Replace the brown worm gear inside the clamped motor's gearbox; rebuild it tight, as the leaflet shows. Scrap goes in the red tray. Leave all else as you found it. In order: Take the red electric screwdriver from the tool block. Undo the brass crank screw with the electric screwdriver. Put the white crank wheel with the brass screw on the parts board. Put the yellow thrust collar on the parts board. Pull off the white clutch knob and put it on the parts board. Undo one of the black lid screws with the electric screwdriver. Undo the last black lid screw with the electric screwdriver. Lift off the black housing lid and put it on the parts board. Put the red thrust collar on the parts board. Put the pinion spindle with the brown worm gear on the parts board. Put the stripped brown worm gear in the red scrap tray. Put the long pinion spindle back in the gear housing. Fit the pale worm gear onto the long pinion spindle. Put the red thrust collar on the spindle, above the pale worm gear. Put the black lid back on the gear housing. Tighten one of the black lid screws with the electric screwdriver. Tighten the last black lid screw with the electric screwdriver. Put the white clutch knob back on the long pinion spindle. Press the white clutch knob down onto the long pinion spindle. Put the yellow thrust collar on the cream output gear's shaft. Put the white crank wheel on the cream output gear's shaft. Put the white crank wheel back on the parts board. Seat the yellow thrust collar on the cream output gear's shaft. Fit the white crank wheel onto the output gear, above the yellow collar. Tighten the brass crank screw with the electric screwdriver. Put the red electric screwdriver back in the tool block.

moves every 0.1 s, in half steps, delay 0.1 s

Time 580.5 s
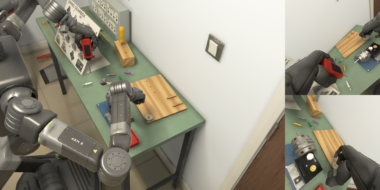C546 R500721443498600499554502584030t516516607i516578607m506543574r490540566l478539560e487680344 L445677491500600500406500465035t506480623i522431625m505429626r487429622l473433609e378638548

R584556503501504496500
R564570502501504496500
R547570501 Lt508461486
R529562501
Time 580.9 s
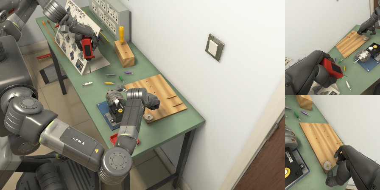C546 R516733444499600499556501583030t516516607i516578607m506543574r490540566l478539560e487684346 L445677491500600500406500465035t506480623i522431625m505429626r487429622l473433609e378638548

R516548501
R506530499
R500516500
R498506500
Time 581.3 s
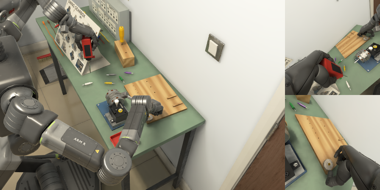C546 R520741444500600500556500583030t516516607i516578607m506543574r490540566l478539560e486688348 L445677491500600500406500465035t506480623i522431625m505429626r487429622l473433609e378638548

hold
hold
hold
R496504499e502496500
R494512501
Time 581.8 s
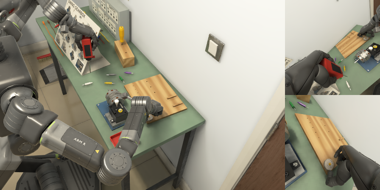C546 R520742444500600500556500583030t516516607i516578607m506543574r490540566l478539560e486688348 L445677491500600500406500465035t506480623i522431625m505429626r487429622l473433609e378638548

R496518501 Lt507462487
R496518501
R498512498
R498506498
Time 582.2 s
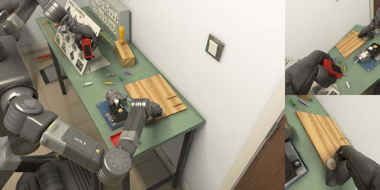C546 R519746444500600500556500583030t516516607i516578607m506543574r490540566l478539560e486689348 L445677491500600500406500465035t505480623i522431625m505429626r487429622l473433609e378638548

R498502498
hold
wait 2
Rt501505499i501495500
hold
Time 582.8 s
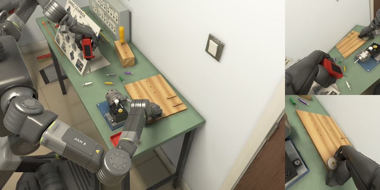C546 R519747444500600500556500583030t516516607i516578607m506543574r490540566l478539560e486689348 L445677491500600500406500465035t505480623i522431625m505429626r487429622l473433609e378638548

Rt501505500i501495500
Rt500503500i500495500
Ri500495500
Rt500502500i500495500
